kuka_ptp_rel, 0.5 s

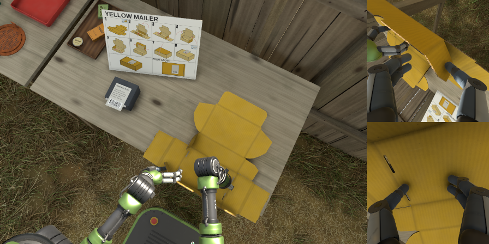R joints -30 13 77 -35 -109 -55, 493 -55 870, 10 0 -99, 15 99 2, 78, tips 0 -48 146, 12 48 147, -12 47 147. L joints -11 -25 119 -14 -73 -54, 418 133 925, 55 -47 -69, -5 81 -59, 67, tips 0 44 145, 12 -40 147, -12 -41 147. Torso joints 749. Base. Camera 325 33 2179, 23 12 -96, 48 -88 0

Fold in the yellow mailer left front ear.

R: GRIP(74.6)
R: SET_thumb({thumb_x 0.0, thumb_y -0.9, thumb_z -0.6})
L: PTP_REL {A1 -8.70, A2 0.15, A3 1.07, A4 2.30, A5 -1.59, A6 8.97}
L: GRIP(64.6)
L: SET_thumb({thumb_x 0.0, thumb_y -1.3, thumb_z 0.5})
